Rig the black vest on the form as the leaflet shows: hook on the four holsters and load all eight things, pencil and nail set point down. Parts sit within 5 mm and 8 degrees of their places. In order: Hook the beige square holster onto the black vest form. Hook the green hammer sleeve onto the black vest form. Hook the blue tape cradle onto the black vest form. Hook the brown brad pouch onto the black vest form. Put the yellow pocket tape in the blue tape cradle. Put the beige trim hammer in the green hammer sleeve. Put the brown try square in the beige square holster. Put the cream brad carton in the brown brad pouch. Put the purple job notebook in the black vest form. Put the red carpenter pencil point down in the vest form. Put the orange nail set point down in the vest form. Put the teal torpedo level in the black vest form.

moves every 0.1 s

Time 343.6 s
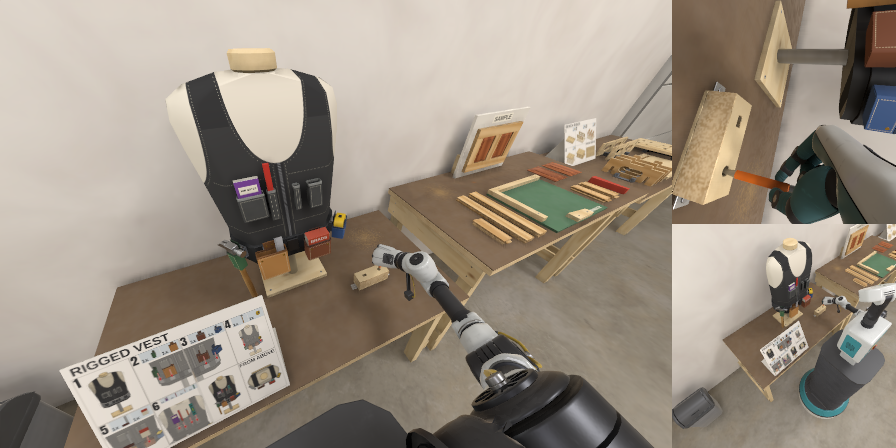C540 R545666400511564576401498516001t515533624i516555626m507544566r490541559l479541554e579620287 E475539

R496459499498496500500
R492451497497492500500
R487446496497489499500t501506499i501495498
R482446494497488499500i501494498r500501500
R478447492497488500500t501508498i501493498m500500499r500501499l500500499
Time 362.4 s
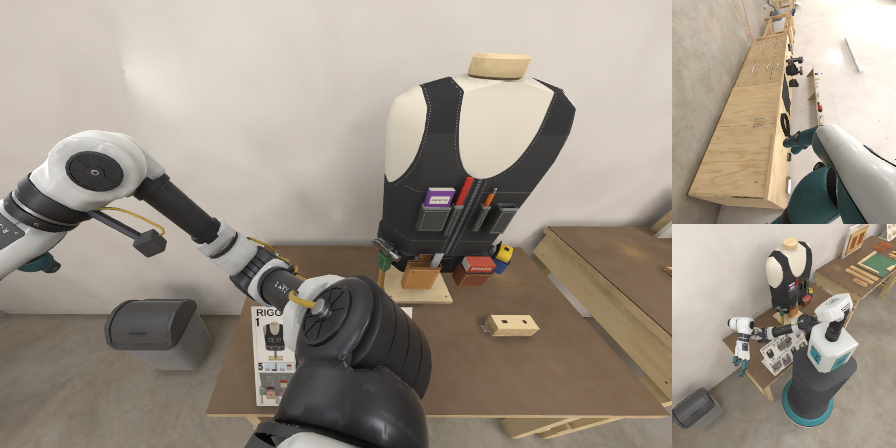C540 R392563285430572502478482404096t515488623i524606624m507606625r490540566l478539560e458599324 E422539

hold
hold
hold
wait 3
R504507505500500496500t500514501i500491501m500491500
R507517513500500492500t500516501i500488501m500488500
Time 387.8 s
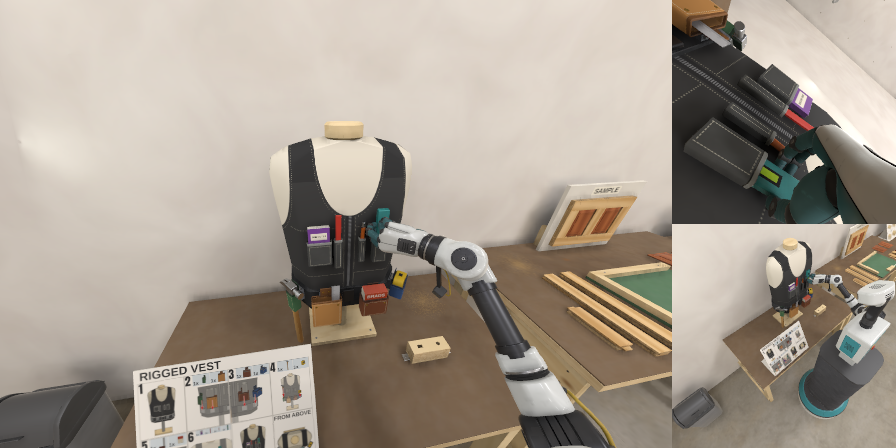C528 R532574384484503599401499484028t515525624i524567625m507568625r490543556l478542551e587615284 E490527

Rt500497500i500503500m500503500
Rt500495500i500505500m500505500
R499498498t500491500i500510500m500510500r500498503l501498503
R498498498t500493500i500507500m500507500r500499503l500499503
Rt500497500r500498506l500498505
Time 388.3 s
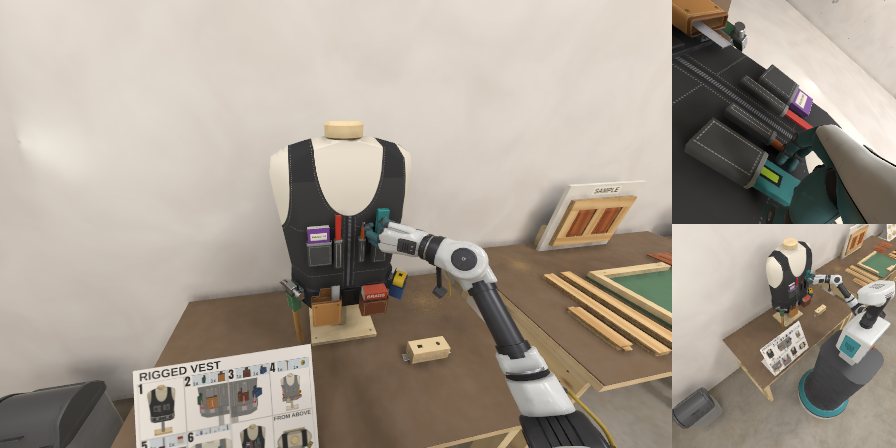C528 R532575384484503599401499484046t515516624i524577626m507578625r490542559l478541554e587615284 E490527

Rr500499504l500499503
Rr500500502
Rr500500502l501500502
hold
R499498498r500500502
Rr500500502l500500502
R499498497
R500498491
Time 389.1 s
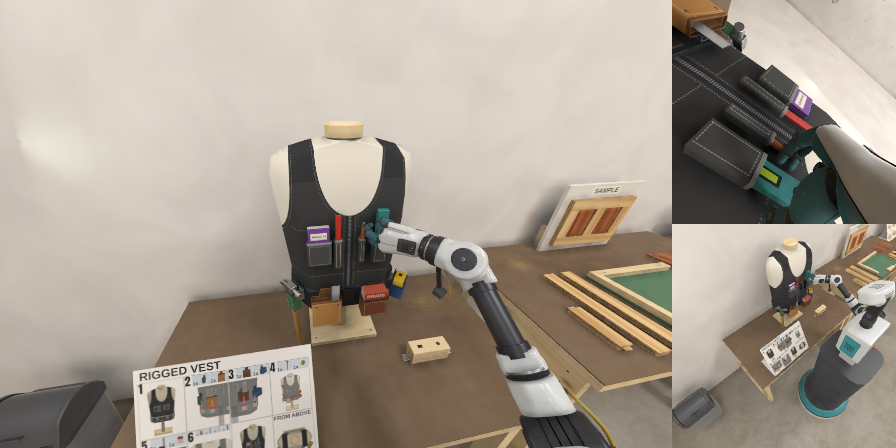C528 R532574384484503599401499484046t515516624i524577626m507578625r490541565l478539559e588615284 E490527

R501498484r500499501
R503497477500500501500
R503498471
R500506465
R496515461499500500500
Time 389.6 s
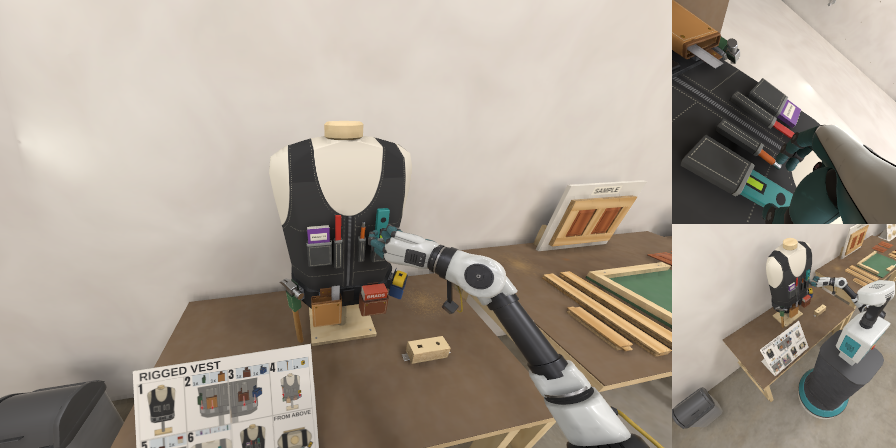C528 R533575372484503599401498484046t515516624i524577626m507578625r490540566l478539560e600611274 E490527

R491526464
R487533470
R486534477
R487529483
R489523488
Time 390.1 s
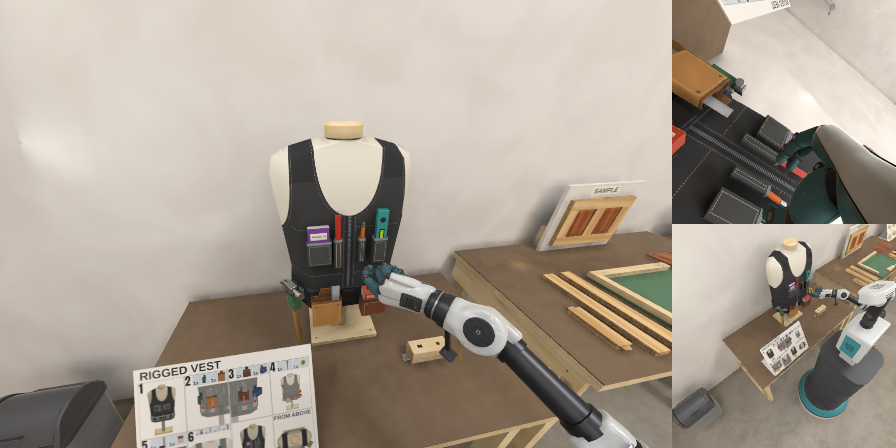C528 R528591357484504599401498484046t515516624i524577626m507578625r490540566l478539560e606613258 E490527

R492517491
R495509495
hold
R498499500
hold
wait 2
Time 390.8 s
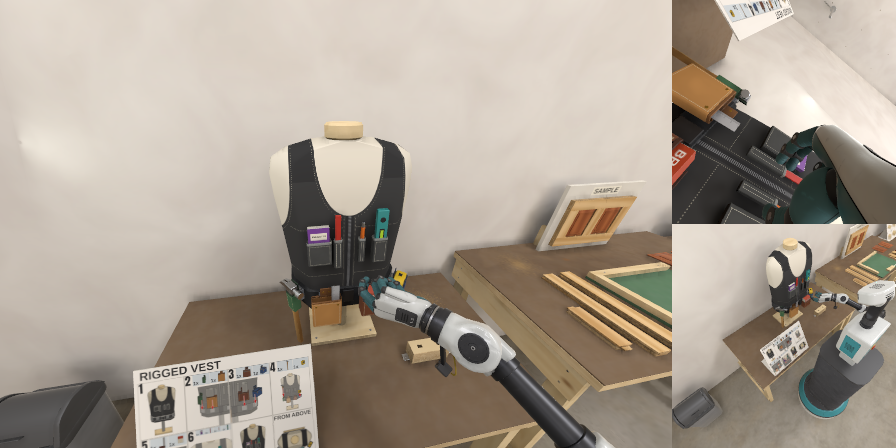C528 R527597355484504599401498484046t515516624i524577626m507578625r490540566l478539560e604617255 E490527

R498498500
R497498501
hold
hold
hold
hold
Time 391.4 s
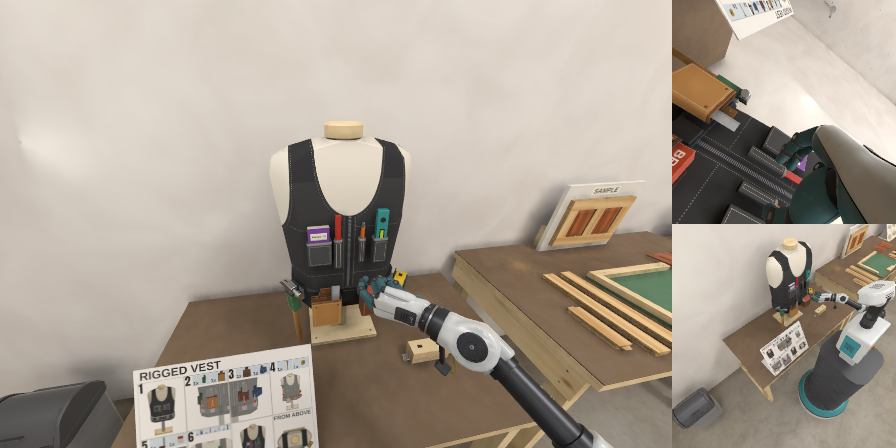C528 R526596355484504599401498484046t515516624i524577626m507578625r490540566l478539560e603617255 E490527

hold
hold
hold
hold
hold
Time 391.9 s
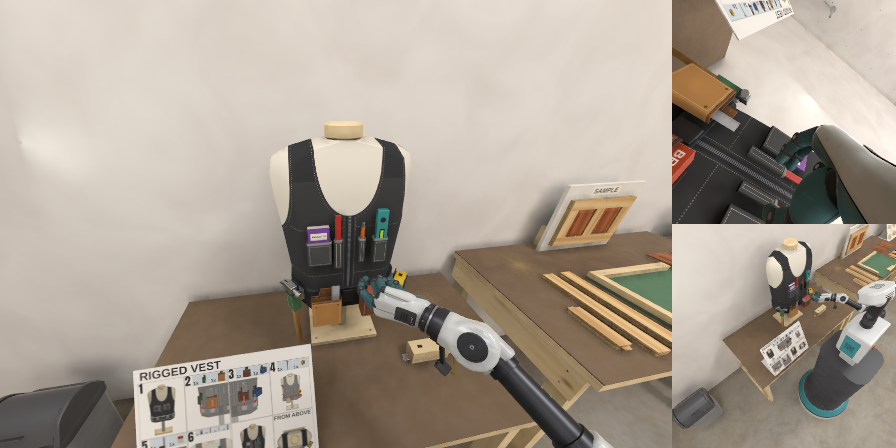C528 R526596355484504599401498484046t515516624i524577626m507578625r490540566l478539560e603617255 E490527

done
